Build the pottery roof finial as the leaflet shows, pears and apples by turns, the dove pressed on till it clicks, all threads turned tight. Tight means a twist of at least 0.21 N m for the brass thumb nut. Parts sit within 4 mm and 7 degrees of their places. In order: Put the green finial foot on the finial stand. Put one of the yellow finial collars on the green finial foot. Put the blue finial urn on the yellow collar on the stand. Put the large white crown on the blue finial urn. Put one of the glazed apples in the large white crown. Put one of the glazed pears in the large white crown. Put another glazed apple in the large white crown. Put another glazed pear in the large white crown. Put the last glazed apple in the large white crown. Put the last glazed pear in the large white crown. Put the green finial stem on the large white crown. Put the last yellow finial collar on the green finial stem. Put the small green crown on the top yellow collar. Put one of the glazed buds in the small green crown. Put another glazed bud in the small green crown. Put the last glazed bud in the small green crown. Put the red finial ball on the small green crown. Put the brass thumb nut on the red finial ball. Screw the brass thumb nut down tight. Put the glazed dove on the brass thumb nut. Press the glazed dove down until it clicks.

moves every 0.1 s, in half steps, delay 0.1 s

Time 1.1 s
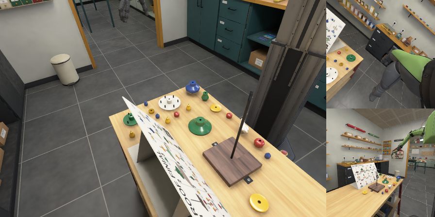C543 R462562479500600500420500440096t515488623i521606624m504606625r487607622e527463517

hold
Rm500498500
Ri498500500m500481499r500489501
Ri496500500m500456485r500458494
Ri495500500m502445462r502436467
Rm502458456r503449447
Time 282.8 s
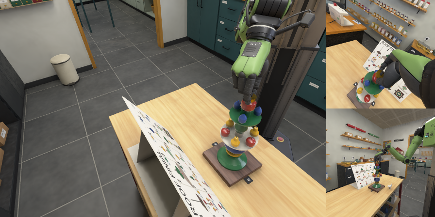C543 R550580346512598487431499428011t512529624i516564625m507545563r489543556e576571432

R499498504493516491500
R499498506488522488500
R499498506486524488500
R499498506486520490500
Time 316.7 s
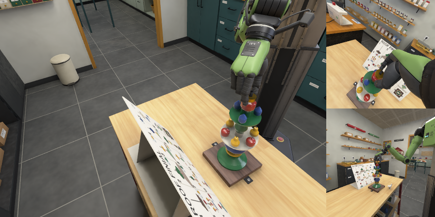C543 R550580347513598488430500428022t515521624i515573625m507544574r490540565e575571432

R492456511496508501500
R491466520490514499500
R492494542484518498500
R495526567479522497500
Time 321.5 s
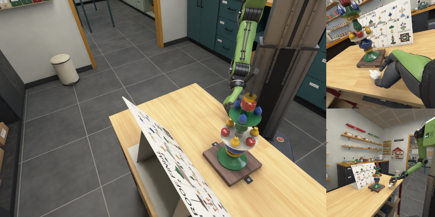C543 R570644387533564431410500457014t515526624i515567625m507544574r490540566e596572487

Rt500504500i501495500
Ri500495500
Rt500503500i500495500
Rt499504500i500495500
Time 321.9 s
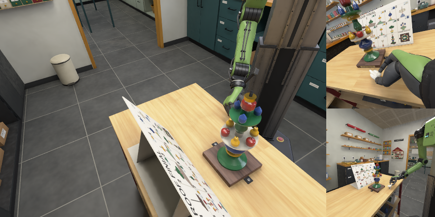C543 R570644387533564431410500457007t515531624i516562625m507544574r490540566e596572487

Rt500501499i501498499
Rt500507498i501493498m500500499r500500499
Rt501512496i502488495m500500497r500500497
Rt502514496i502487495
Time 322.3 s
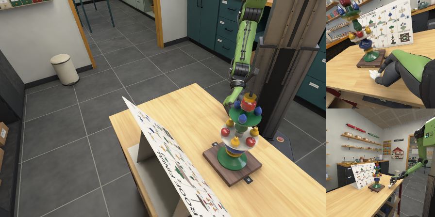C543 R570644387533564431410500457006t515531624i516560625m507544574r490540566e596572487

R500488500t501514496i502487495m500500497r500500497
R500468500t502514496i502488496m500500497r500500497
R500446498m500500497
R497426494m500500497r500500497
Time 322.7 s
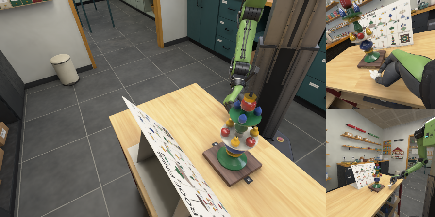C543 R570641387533564431410500457004t515532624i516559625m507544570r490540562e596572489

R494412487
R491404477500500500500m500500497r500501497
R488402471
R487402467
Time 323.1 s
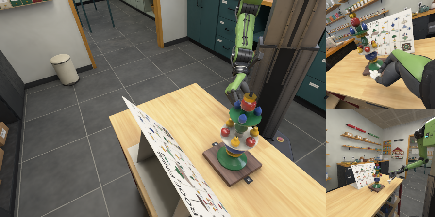C543 R569624384534565432410500456004t515532624i516559625m507544567r490541559e594569495

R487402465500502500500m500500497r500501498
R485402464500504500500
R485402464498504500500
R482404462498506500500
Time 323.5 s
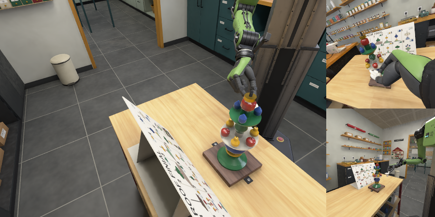C543 R566603377533565431410501457004t515532624i516559625m507544564r490542556e588569493

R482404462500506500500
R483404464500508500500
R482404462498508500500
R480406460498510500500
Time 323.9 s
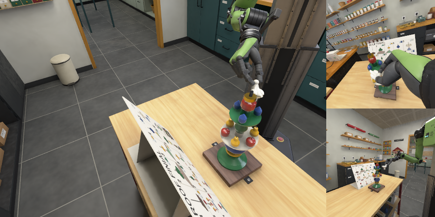C543 R562582369529565430408501462004t515532624i516559625m507544563r490542556e581572484

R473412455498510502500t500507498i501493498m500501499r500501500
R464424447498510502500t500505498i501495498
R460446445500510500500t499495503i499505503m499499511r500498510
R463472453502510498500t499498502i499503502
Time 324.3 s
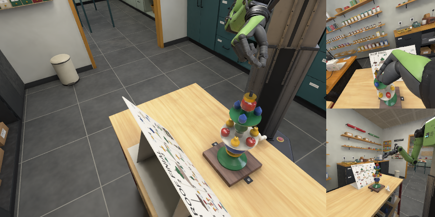C543 R556563360524564427405499469000t516540622i517551623m507545562r490543556e574574465

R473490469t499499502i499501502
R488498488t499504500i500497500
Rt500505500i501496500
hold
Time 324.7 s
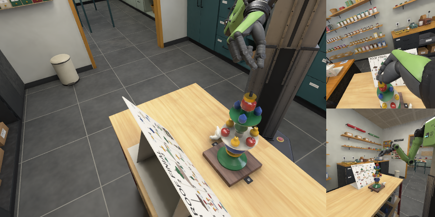C543 R550560352521564426404500473000t515539624i516554626m506543574r490540566e571574455

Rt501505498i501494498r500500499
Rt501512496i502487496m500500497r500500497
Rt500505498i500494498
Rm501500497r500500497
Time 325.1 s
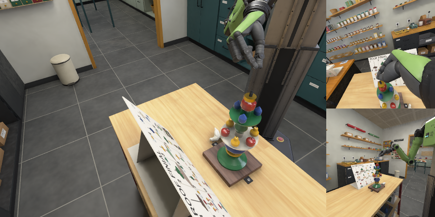C543 R550560353521564426404500473000t515541624i517552626m506543573r490540565e571574455

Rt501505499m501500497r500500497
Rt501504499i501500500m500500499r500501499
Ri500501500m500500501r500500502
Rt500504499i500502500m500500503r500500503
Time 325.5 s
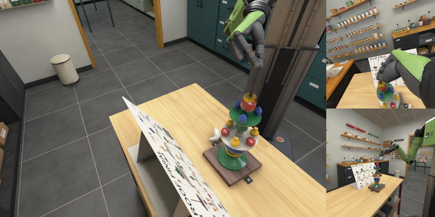C543 R550560353521564426404500473000t515539625i517550625m506543569r490541561e571574455

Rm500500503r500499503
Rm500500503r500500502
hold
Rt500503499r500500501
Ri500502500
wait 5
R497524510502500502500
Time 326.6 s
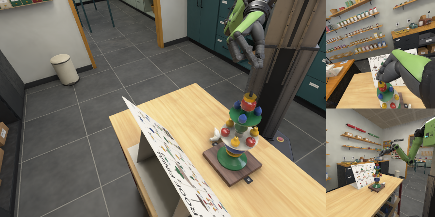C543 R550560353521564426404500473000t514539625i517550625m506543574r490540566e571574455

R493552521504498501500t500497500i499508502
R489576534507498503500t500487500i498518502
R484590541508496503500t500482499i498523501
R482596545508496503500i499519499
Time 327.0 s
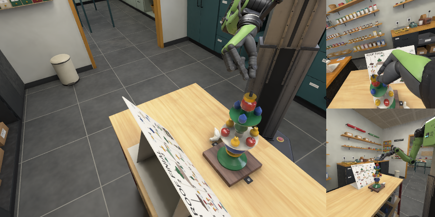C543 R549572358521567429404500471004t514532625i516559627m506543574r490540566e570573464

R482596545508496503500i499510497
R482594545508494503500
R482594545508494503500t501499500
R480594547510494503500
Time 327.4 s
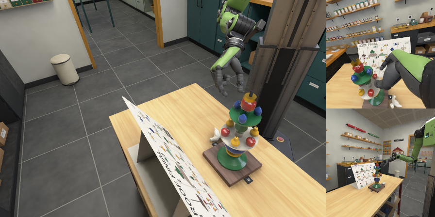C543 R545593368522572434405499468023t514521624i515573625m507543574r490540566e568570479

R480594547508496503500i500499500
R480592547508496501500t500501500
R481592549508496503500
R481592549508496503500
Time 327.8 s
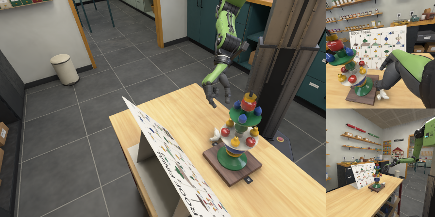C543 R541613378523576440407500464023t515521624i515573625m507543574r490540566e568567487

R481592551508496503500
R481590551507496503500
R483588549507496503500
R486572542507498503500
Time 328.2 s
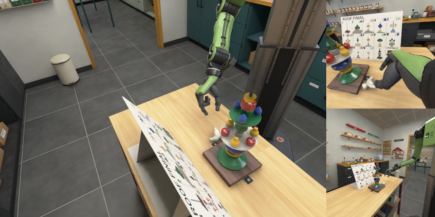C543 R537633390523580445408500461022t515521624i515573625m507543574r490540566e569566490

R490552530505498503500
R494528515
R499510504502500500500
hold
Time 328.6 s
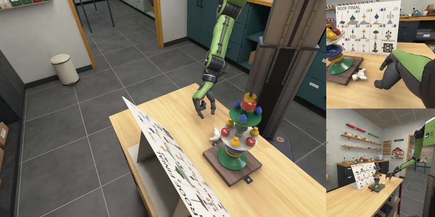C543 R535643395523582447408500460022t515521624i515573625m507543574r490540566e571567489

hold
hold
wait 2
R510492486507498503500t500491500i500509500
R520486471513494508500t500485500i500514500
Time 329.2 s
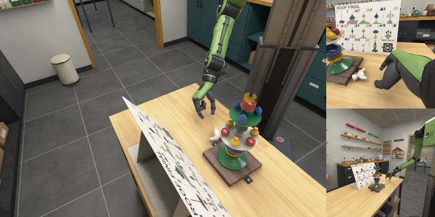C543 R535643395523582447408500460022t515521624i515573625m507543574r490540566e571567489

R530484453518490512500i500513500
R535486445522486511500t500492500
R535492436522484511500
R533502435520480511500
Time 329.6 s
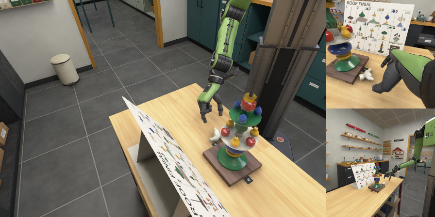C543 R540640387520589459411499454043t515507624i515587625m507543574r490540566e575571483

R527512437520478511500
R522520442518478510500
R514524460511482508500
R507526481507488505500
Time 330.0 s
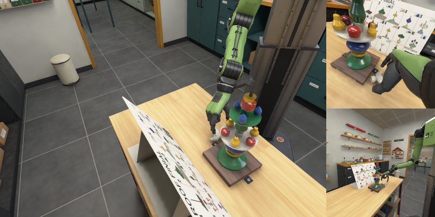C543 R546643374518595476419500441044t515506624i515587625m507543574r490540566e580575468

R501528496505494503500
R500528500
R500530500500498500500
R500528502
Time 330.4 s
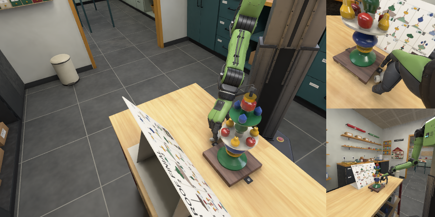C543 R547649372517597480423500436044t515506624i515587625m507543574r490540566e581576462

R497516508
R496506517500502500500
R497502523
R497502525
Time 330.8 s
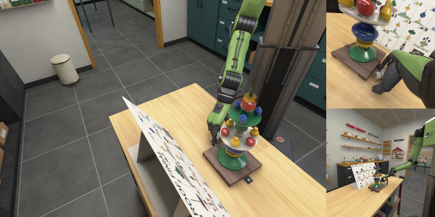C543 R547653373517597480423500436044t515506624i515587625m507543574r490540566e581576462

R497502525500502500500
R497500523
R499500522
R499498518500502500500
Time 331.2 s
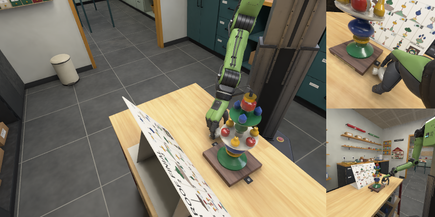C543 R546653379516597480423500437045t515506624i515588625m507543574r490540566e580576467

R497484508
R498468498500502500500
R497460494498504498500
R498466500495506497500
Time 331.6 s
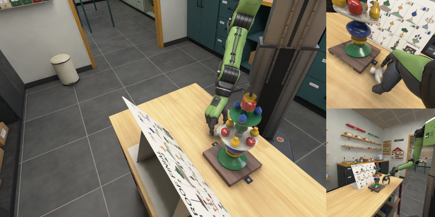C543 R546649381516597480422500438045t515506624i515587625m507543574r490540566e580575470

R494480517489512493500
R490492530482516490500
R486498540478516489500
R482502545478516489500
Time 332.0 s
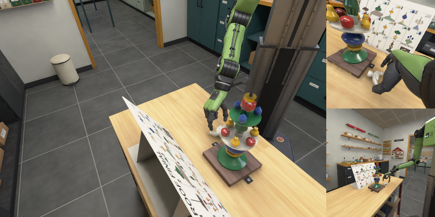C543 R544644383518594471417499445045t515506624i515587625m507543574r490540566e578574477

R479504548478516487500
R478504546478516487500
R481502537482512488500
R484502529487508492500
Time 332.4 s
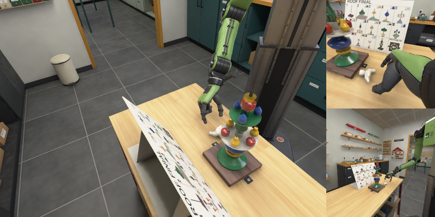C543 R540645392522586454411499455045t515506624i515587625m507543574r490540566e575570487

R492502515493504495500
R497500505498502498500
hold
R500500498
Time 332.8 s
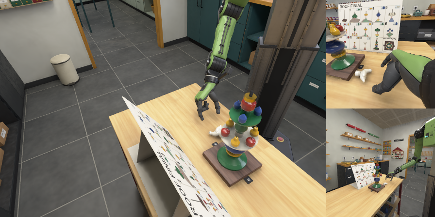C543 R538645396524582448409500458045t515506624i515587625m507543574r490540566e573568490

hold
hold
hold
R506498485502498502500t500510500i500491500
R512498472505496503500t500513500i500488500
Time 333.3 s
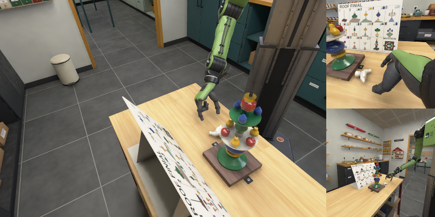C543 R538645396524582448409500458044t515506624i515587625m507543574r490540566e573568490

R515498464507496505500t500512500i500488500
R515500465507494505500t500501500i500498500
R515500464507494507500t501505499i501494499m500500499r500500499
R515504465507492507500t500502500i500497500m500500501r500500501
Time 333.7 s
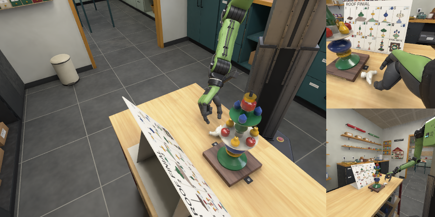C543 R541645389522585453411498455028t515517624i515576625m507543574r490540566e575571485

R514504468507492507500
R514506470507492507500i500499500m500500501r500500501
R512506472507492505500t501507499i501493499m500501498r500500498
R510508474507492505500t500501500i500498500m500501500r500500499
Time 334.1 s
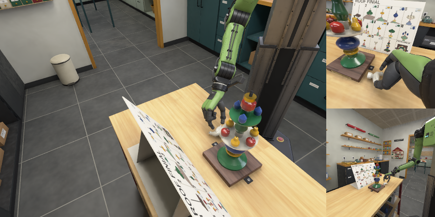C543 R544646382521589458414496450023t515520624i515572625m507543574r490540566e578573478

R511510478505490507500t500506499i500494499m500500499r500500499
R509510480505490507500t499498501i499504501m500500501r500500501
R509516480
R509520479502496502500
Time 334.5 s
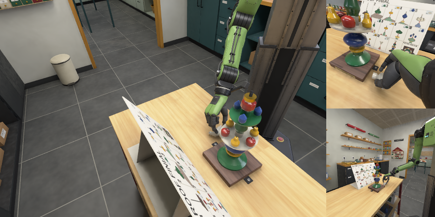C543 R546648377519591463417495444018t515523624i515570625m507544574r490540565e580575472

R508520483t500499500
R506516487500498500500
R505512495
hold
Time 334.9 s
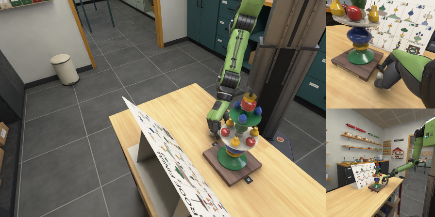C543 R548652374519591464418495442022t515522624i515572626m507544574r490540566e582576467

hold
hold
R498500500t500505500i500494500
hold
Rt500505500i500493500
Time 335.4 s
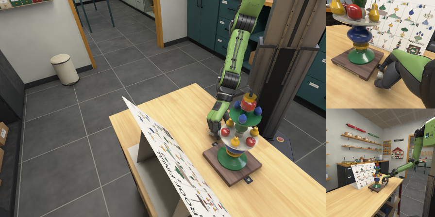C543 R548653374519591464418495442018t515524624i515570626m507544574r490540566e582576466

Rt500504500i500493500
Rt500504500i500493500
Rt500504500i501493500
Rt500504500
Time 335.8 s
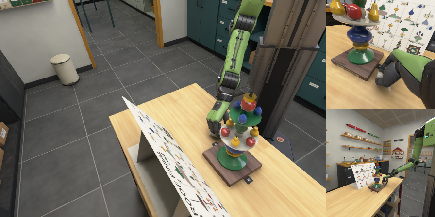C543 R547653374519591464418495442010t515528624i515562626m507544574r490540566e582576466

Rt501509497i502489496m500500499r500500499
Rt502520493i504479491m500500497r500500497
Rt503528489i505472486
Ri504474487m500500497r500500497
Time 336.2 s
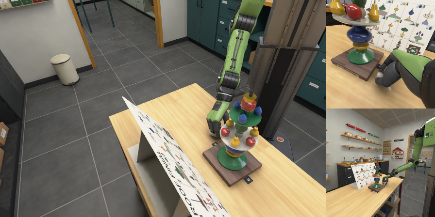C543 R547653374519591464418495442007t515529624i517559625m507544572r490540564e582576466

R500498500i504473487m500500497r500500497
R500486500t504528489i504474488m500500497
R500472500m500500497r500500497
R500464500
